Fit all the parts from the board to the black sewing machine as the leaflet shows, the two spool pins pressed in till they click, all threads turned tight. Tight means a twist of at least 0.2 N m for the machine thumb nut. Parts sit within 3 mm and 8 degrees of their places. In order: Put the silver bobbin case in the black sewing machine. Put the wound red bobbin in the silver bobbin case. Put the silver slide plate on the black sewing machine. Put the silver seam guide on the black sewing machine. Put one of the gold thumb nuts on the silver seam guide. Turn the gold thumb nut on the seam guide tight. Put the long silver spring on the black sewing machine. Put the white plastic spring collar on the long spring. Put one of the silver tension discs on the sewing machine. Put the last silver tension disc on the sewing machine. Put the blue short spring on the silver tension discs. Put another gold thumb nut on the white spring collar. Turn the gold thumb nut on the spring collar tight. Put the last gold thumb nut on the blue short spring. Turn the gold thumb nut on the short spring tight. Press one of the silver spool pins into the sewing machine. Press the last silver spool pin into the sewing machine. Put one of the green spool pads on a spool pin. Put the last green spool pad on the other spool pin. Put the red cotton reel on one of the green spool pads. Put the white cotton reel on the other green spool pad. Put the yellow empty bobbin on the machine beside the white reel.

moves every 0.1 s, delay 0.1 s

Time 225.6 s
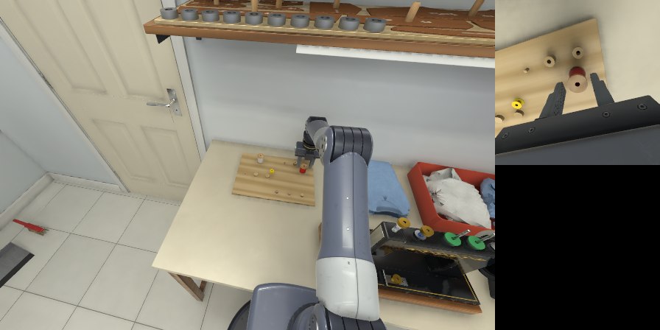C548 R565680410500600500599500484043e556580336

R500506499
hold
hold
R501499499500500500481
hold
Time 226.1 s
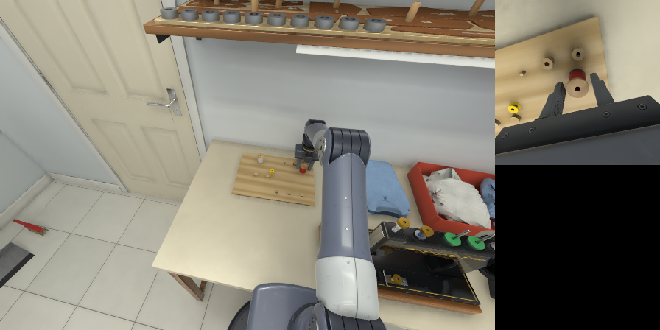C548 R565683410500600500599500484043e556582337

hold
hold
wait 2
R500498499
R500488498
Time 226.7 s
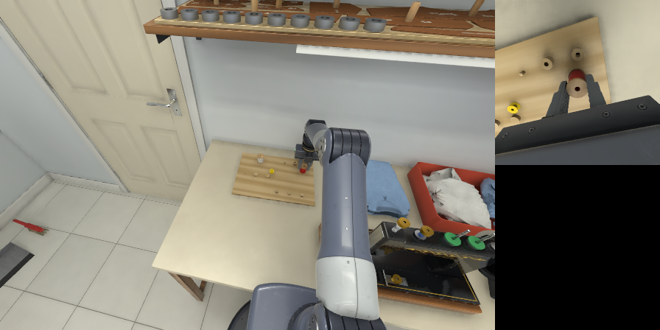C548 R566683410500600500599500484029e556582337

R503476495
R511471483
R520472469
R524473461
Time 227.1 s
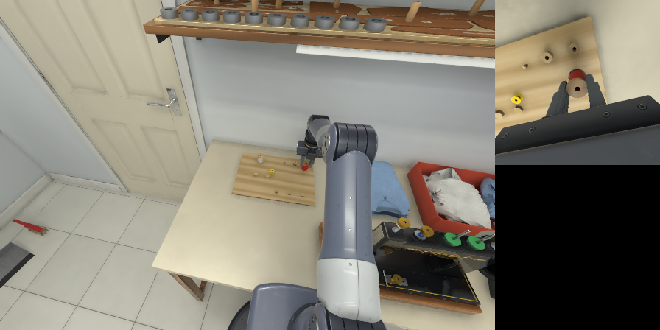C548 R567675407500600500599500484029e557575333

R525472459
R524472460
R524473461
R524473461
